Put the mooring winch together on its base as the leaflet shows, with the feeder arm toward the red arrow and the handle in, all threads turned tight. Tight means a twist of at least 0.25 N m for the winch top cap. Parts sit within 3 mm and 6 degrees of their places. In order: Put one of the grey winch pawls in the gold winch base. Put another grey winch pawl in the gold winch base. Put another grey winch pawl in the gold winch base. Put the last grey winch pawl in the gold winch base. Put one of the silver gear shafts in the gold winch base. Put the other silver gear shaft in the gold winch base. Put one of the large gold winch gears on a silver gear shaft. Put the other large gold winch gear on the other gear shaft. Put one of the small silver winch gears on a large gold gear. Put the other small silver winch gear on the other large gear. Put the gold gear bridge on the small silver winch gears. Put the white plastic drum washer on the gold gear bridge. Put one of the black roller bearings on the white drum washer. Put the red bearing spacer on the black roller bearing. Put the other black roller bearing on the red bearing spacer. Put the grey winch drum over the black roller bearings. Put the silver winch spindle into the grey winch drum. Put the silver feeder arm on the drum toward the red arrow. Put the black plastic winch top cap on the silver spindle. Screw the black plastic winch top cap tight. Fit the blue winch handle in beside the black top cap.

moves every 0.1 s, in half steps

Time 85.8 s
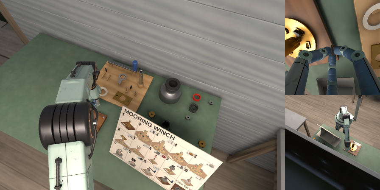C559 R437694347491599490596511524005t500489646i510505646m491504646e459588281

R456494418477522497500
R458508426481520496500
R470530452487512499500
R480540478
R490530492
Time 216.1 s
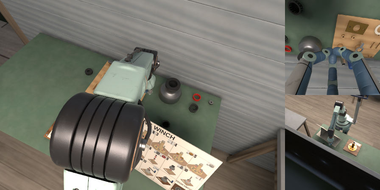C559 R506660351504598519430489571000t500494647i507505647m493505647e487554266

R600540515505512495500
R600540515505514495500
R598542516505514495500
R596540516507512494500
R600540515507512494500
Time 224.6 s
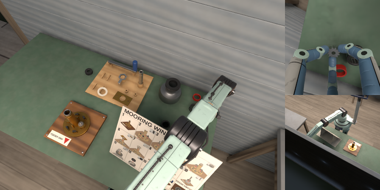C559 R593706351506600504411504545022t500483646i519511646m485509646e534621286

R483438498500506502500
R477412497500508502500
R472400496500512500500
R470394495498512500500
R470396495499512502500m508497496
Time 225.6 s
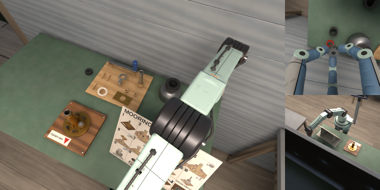C559 R574653349506600503423503563022t500483646i519511646m485509646e519580279

R422424494499514502500
R413438490499514502500
R405450488499514502500
R399466489499514502500
R395478490500514502500
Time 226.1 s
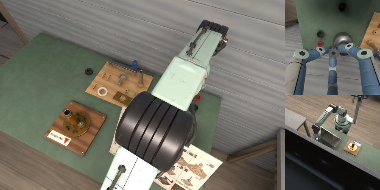C559 R548639347506600502432502573022t500483646i519511646m485509646e504563271

R393488490500512502500
R391494489499512502500
R391498489499512502500
R392500488499512502500
R391500489500512502500
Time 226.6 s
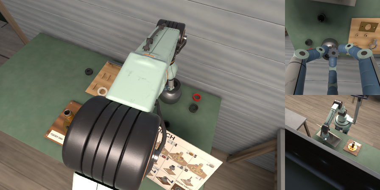C559 R518637344505600501441502581022t500483646i519511646m485509646e490553263

R393500490500510502500
R391500489499512502500
R392500488499512502500
R392500488500512502500
R391500489500512502500
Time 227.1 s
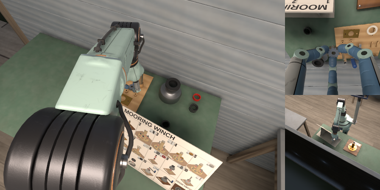C559 R488637341505600501451502587022t500483646i519511646m486509646e480548257

R391500489499510502500
R393500490499510502500m507496498
R391500491500512502500
R392500488500512502500
R390504487499512502500i490495495m508496496
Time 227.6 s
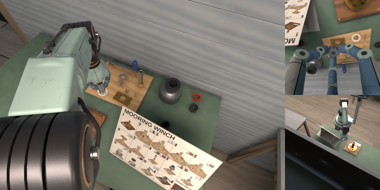C559 R457637338505600501461502592022t500483646i519511646m485509647e471547256

R392508488499512502500
R393514490500512502500
R395518490500512502500
R395530490499514502500
R401542490499514502500
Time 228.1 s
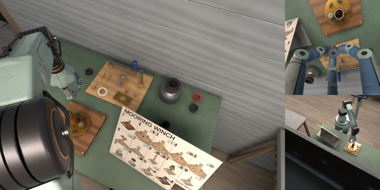C559 R428644335505600499473502596021t500483646i518511646m485509647e461550260

R412556492500512502500t501505498i491495497
R420570492500512502500
R433586493500512502500
R448592496500512502500
R458596496500512502500
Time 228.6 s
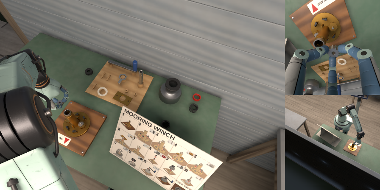C559 R409665333505600499484502599022t500483646i518511647m485509647e449559269

R466594496500510502500
R485578495
R505560495
R509534496
hold
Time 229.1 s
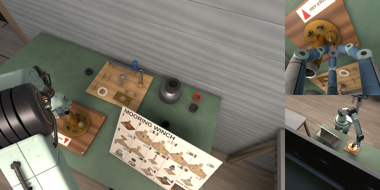C559 R407682332504600498487502599022t500483646i518511647m485509647e444566275

Ri491494495m508498497
hold
R501502498
R504520491502500500500
R507538484
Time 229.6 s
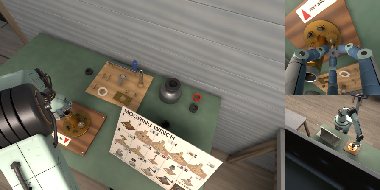C559 R407685330504600499487501599022t500483646i519510646m485509647e443566275

R505542486t500503499i493497497m505498498
R503534493
R501526498
R500520500i492496497
R500516500
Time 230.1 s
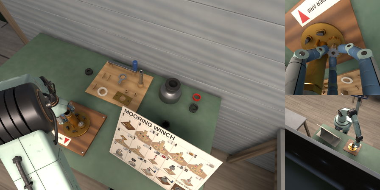C559 R408693329504600499487501599022t500482647i519511646m485509647e442569278

R500516500501500498500
R499514502497502488500
R497514503492502481500
R497518503494500483500
R500520500495500489500
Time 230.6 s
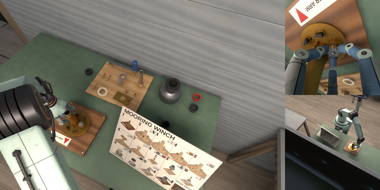C559 R408697329516599495488506599022t500482647i519511646m485509647e437575281

R501512498
Rt501505498i491495496m506498497
R502506500i490495496m507497497
Rt501506497i490495495m508496496
hold
